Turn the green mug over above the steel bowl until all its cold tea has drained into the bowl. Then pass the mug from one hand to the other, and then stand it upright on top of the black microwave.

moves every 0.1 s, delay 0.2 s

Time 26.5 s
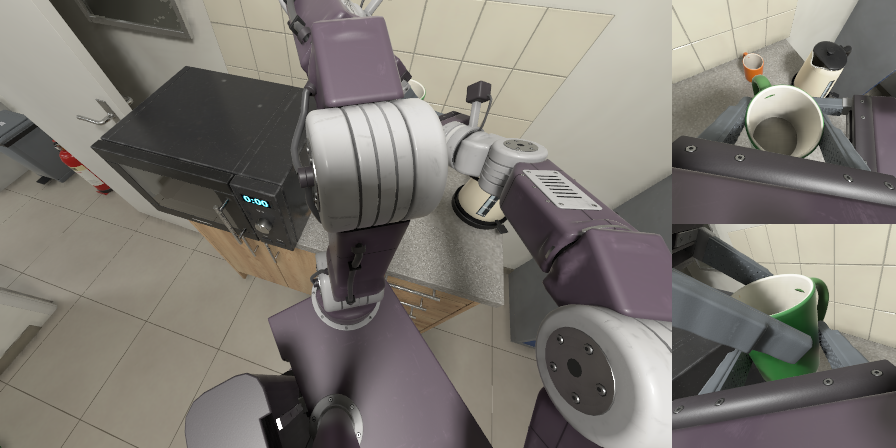C558 R530587370457531585589499545093e552553250 L536578368563571532545500411080e505536284

R502499495
R505496488
R511491477
R518487463
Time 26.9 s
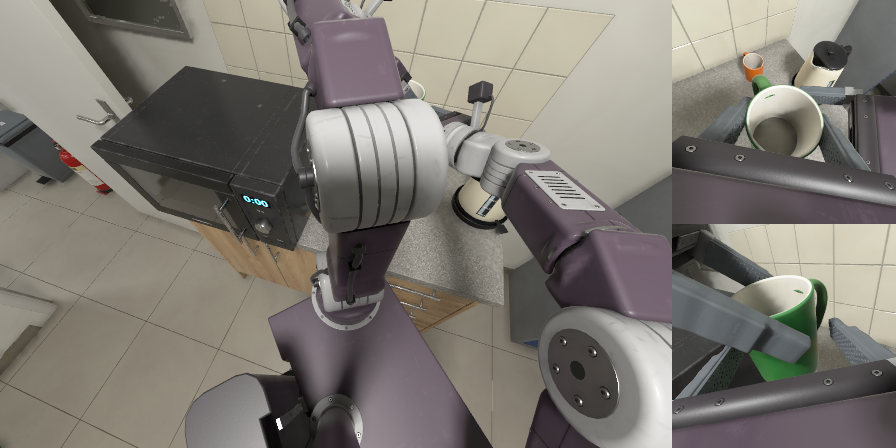C558 R531586369457531585589500545110e552552249 L536578368563571532545500411080e505536284

R522484456 L498497499
R521484457 L493495501
R516488465 L483494506500498500500
R511493477 L470495513500496500500
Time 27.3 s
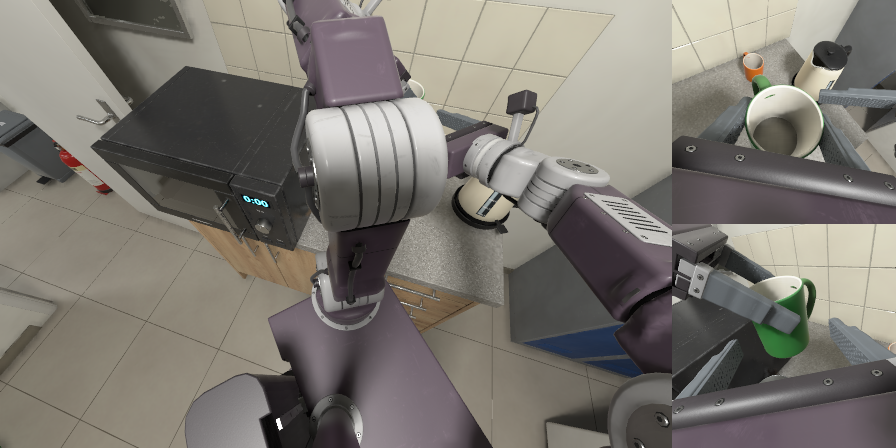C558 R538581354457530585589500545110e554545238 L535578369563571532545500411080e505536284

R505497488 L458496519501495500500
R502499495 L450498522501493500500
L447500524500492500500
L446501523500491500500
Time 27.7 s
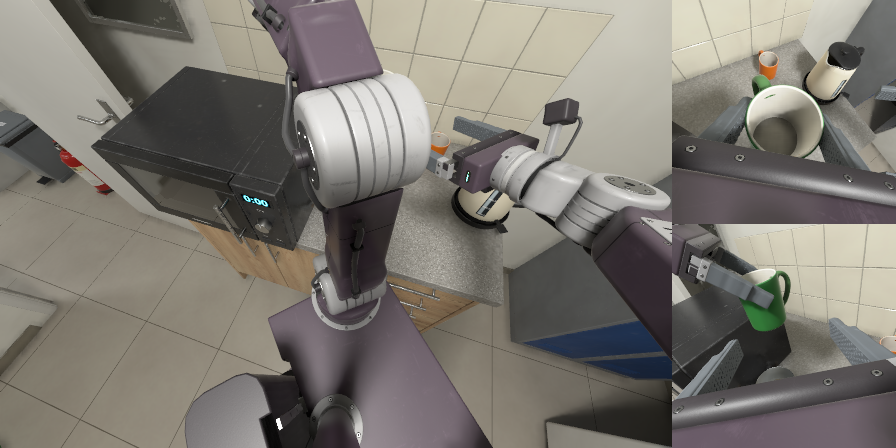C558 R542578346457531585589500545110e554541229 L521576375561571535550500413080e503536291

L445501523501489501500
L445500523501487501500
L445501523501486500500
L445503524501486500500
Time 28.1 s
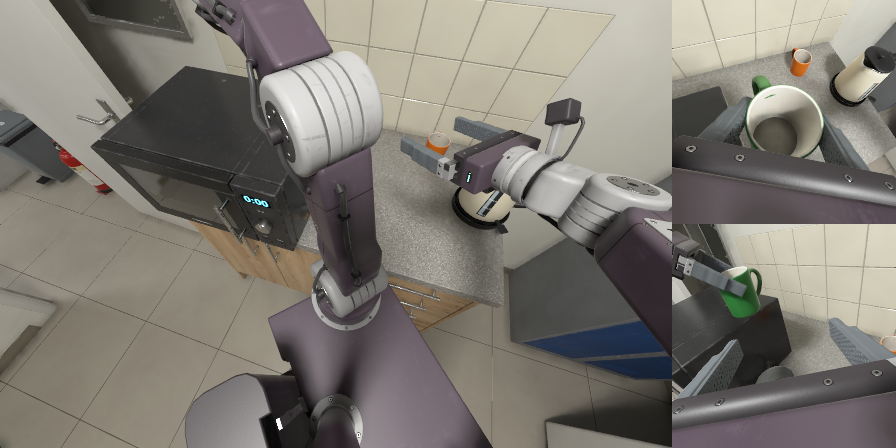C558 R543578345457531585589500545110e554541228 L498577385556571543561500421080e496538302

L448505523500486501500
L452508522500485501500
L460511518501487500500
L471514512501490500500
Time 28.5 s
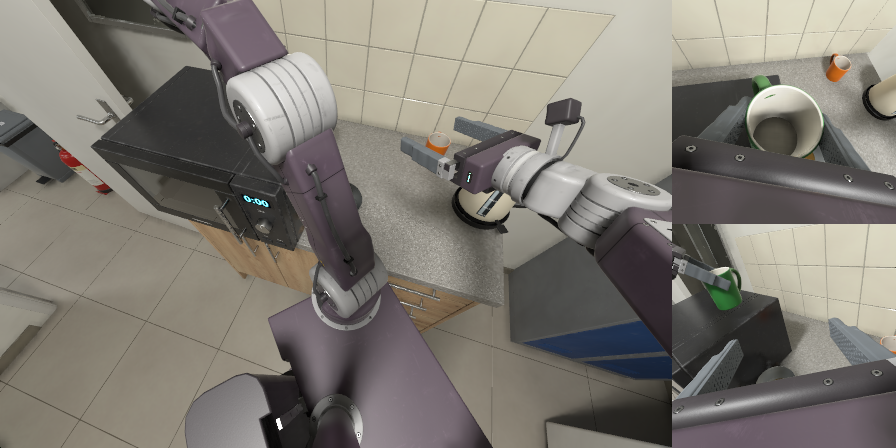C558 R543578345457531585589500545110e554541228 L475579396546571553576499435080e486543311

L482514506501494501500
L492512502500497501500
L499507500
L501502499500499500500
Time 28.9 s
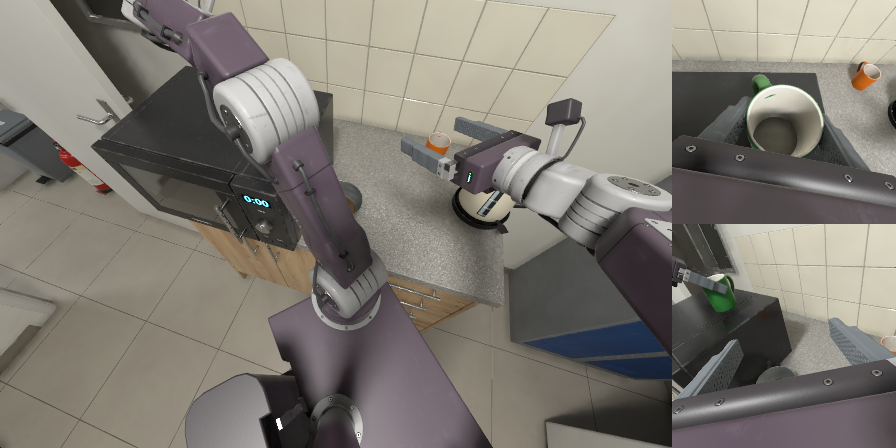C558 R543578345457531585589500545110e555541228 L464586401539571559583500444080e481546314

L501499499
hold
hold
hold
